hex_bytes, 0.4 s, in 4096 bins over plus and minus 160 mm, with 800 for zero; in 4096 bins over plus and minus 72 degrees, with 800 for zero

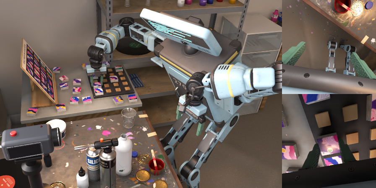R -214 986 1470, -1 100 0, 96 0 29, 45. L 242 813 934, -1 100 1, -60 -2 80, 110. Base. Camera 1026, 3 58 81, 100 -5 0

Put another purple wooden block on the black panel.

7FA803833800800800B31800800800800800800000800800800
